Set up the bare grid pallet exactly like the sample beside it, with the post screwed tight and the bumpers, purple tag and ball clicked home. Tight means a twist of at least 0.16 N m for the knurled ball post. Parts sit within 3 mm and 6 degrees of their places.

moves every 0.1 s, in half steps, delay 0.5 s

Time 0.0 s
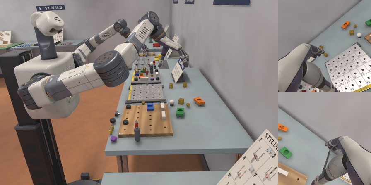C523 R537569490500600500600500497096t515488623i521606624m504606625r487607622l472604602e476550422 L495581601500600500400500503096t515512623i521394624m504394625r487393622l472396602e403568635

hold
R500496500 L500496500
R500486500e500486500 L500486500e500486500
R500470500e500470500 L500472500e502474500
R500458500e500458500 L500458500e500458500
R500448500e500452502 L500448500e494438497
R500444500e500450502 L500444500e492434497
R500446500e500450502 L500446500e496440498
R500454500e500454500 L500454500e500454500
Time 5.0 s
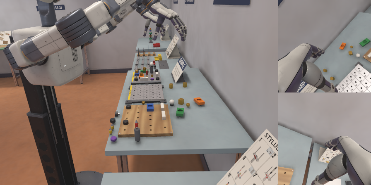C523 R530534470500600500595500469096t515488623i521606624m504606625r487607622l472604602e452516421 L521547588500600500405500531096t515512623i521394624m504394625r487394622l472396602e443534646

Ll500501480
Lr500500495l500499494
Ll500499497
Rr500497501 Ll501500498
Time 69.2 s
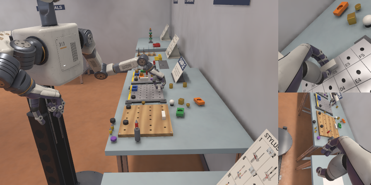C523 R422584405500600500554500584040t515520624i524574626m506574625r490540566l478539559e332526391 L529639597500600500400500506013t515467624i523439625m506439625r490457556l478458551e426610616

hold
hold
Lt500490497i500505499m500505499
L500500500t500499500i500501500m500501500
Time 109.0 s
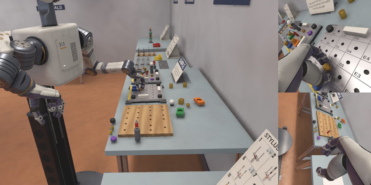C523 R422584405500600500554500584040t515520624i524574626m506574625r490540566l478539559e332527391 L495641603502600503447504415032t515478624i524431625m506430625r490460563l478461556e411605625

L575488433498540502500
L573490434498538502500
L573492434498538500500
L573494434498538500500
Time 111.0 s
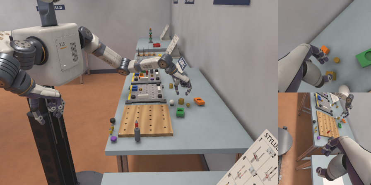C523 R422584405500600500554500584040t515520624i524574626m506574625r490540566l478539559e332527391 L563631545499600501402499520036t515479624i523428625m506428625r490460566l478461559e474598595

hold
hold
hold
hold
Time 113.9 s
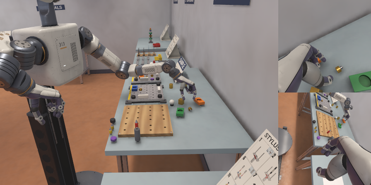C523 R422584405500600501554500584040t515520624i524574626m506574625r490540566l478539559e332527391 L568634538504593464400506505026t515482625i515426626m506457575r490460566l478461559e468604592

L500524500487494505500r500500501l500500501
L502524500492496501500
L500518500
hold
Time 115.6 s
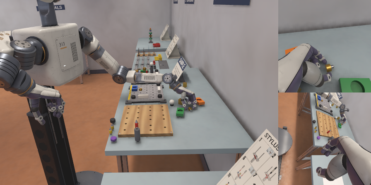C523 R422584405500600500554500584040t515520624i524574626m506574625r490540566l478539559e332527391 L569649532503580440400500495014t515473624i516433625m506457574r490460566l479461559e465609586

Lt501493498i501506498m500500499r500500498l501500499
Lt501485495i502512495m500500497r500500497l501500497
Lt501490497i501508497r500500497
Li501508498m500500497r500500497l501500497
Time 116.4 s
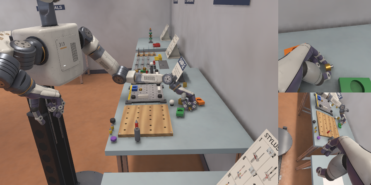C523 R422584405500600500554500584040t515520624i524574626m506574625r490540566l478539559e332527391 L569649532503580440400500495007t515469623i516437625m506457572r490460564l479461557e465609586

Lm500500497r500499497l500500498
L500488500
L500470500m500500497l500499498
L493452507505502495500m500499498r499499498
L481446520514506487500
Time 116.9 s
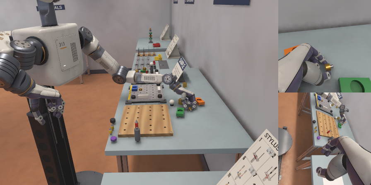C523 R422584405500600500554500584040t515520624i524574626m506574625r490540566l478539559e332527391 L569649532503580440400500495008t515469623i516437625m506456567r490460560l479461554e465609586

L467454532521508482500
L461466540527510479500t501490498i501511497m500499499r500498499l500499499
L457476544529512478500t501487497i502513496
L459480542531514478500t501485496i502515495l500499500
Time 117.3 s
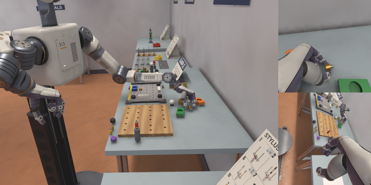C523 R422584405500600501554500584040t515520624i524574626m506574625r490540566l478539559e332527391 L568644532503581441400501496008t515469623i516437625m506456564r490459557l479460552e464609587

L457484542531514478500t502483494i503517494
L457486542531514480500t501490497i502510497l500499500
L457490544531514480500t501493498i501508498
L459490544531514480500t501491498i501509497
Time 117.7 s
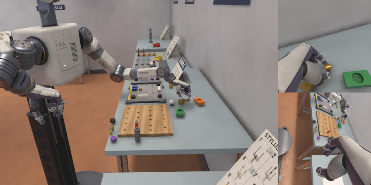C523 R422584405500600501554499584040t515520624i524574626m506574625r490540566l478539559e332527391 L561636540512589456401515504008t515469624i515437625m506455563r490457556l478459551e457609598

L459492542533514482500t501492498i501508497e468476557
L457494542534514484500
L457496542534514486500i501508498
L459496542534514486500
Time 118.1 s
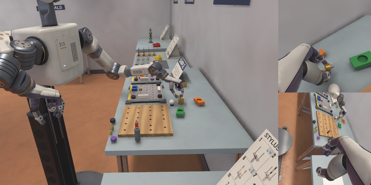C523 R422584405500600501554499584040t515520624i524574626m506574625r490540566l478539559e332527391 L553634550522594475405527518008t515469624i516437625m506455563r490457556l478458551e449607610

L459496542534514486500t501489497i501510497
L457498542534514486500t501492498i501508498
L457498544536512487500
L459500544536512487500
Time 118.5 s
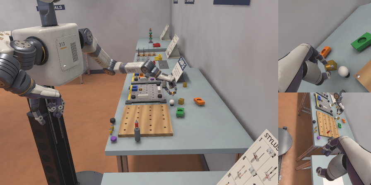C523 R422584405500600501554499584040t515520624i524574626m506574625r490540566l478539559e332527391 L544632559532595495412532534009t515469624i516437625m506455563r490457556l478458551e442602621

L459502544537512489500
L459502544537512489500
L457504544537510491500
L457506544537510491500
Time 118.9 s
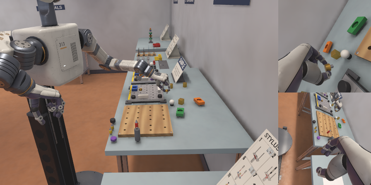C523 R422584405500600501554499584040t515520624i524574626m506574625r490540566l478539559e332527391 L536631569542590515419530550009t515469624i515437625m506455563r490457556l478458551e435596630

L457508542539510493500t500490498i501509498
L459508542539510493500
L463514541535508493500t501490497i502511497
L466520537531506494500t501491498i502510497
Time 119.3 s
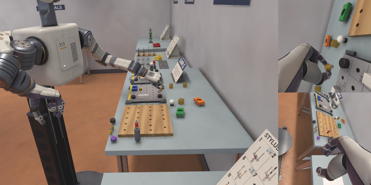C523 R422584405500600501554499584040t515520624i524574626m506574625r490540566l478539559e332527391 L528631578550580533425521563009t515469624i515437625m506455563r490457556l478458551e428589636

L476526527524504496500e480498502
L490530512i501510497
L498528502t501491497
hold
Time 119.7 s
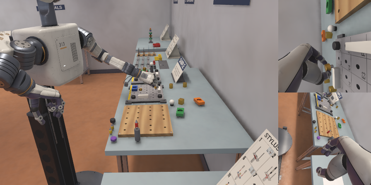C523 R422584405500600501554499584040t515520624i524574626m506574625r490540566l478539559e332527391 L519633588557566549431506572008t515469624i515437625m506455563r490457556l478458551e421584641

L500504500
hold
hold
hold
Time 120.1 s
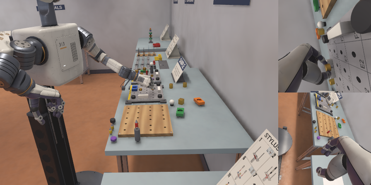C523 R422584405500600500554500584040t515520624i524574626m506574625r490540566l478539559e332527391 L516638591559560554432500574008t515469624i516437625m506455563r490457556l478458551e417585640

L500502502
L501504504498500502500
L501508504
L500510502
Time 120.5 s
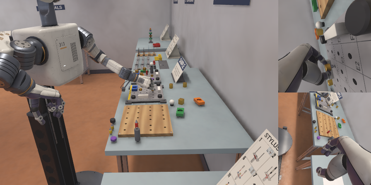C523 R422584405500600500554500584040t515520624i524574626m506574625r490540566l478539559e332527391 L516639591559560554432500573008t515469624i516437625m506455563r490457556l478458551e417585640

L500512500
L500512498
L500512498
L500510500
L500506500
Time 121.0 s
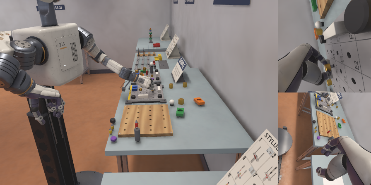C523 R422584405500600500554500584040t515520624i524574626m506574625r490540566l478539559e332527391 L517640592558561554432500573008t515469624i516437625m506455563r490457556l478458551e417585640

hold
hold
Lt501495499i501505499
L500500500t500499500i500501500
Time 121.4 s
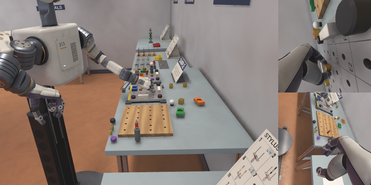C523 R422584405500600500554500584040t515520624i524574626m506574625r490540566l478539559e332527391 L517642591558561554432500573008t515469624i516437625m506455563r490457556l478458551e416587639

Lt500502500i500498500
Lt500504500i500496500
Lt500504500i500496500
Lm500500502r500501501l500501501
Li500498500m500501505r500501502l501502504
L500488500t501502500m500500506r500502506
L500470500r500501504l501502505
L500458500t500501500m500501506r500503504l500500503
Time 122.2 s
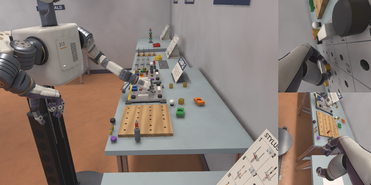C523 R422584405500600500554500584040t515520624i524574626m506574625r490540566l478539559e332527391 L516643591558561554432500573013t515472624i515434625m506455563r490457556l478458551e416587639

L500460500m500502504r500502504l500500503
L500470500m500501504
L500486500
Lr500499501l501500501
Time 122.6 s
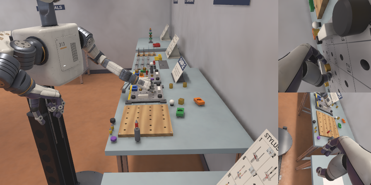C523 R422584405500600500554500584040t515520624i524574626m506574625r490540566l478539559e332527391 L517641592558561554432500573017t515475624i515431626m506455568r490459560l478460555e417586640

Lr500499501
L500500500r500499501
Ll500501501
Lt500504501i500494501m499500505r500500501
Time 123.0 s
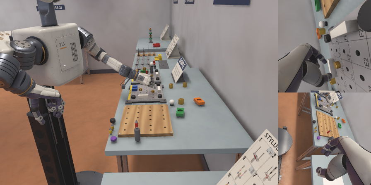C523 R422584405500600501554500584040t515520624i524574626m506574625r490540566l478539559e332527391 L516634591558561554432500574017t515476624i515431626m507457573r490461564l478460558e418581642

Lt500515502i502483502m499495523
Lt500527501i505472501m498472544
Lt500529498i506473498m498449543
Lt500521496i506482496m500446524
Lt500511497m503468505
Lm502484500
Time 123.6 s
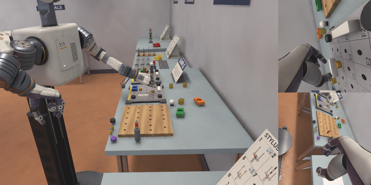C523 R422584405500600500554500584040t515520624i524574626m506574625r490540566l478539559e332527391 L517634592558561554432500573021t515478625i516427626m506457578r490460566l479461560e418581642

Lm501494500
hold
hold
L489498484t500482502i501509500m500511500
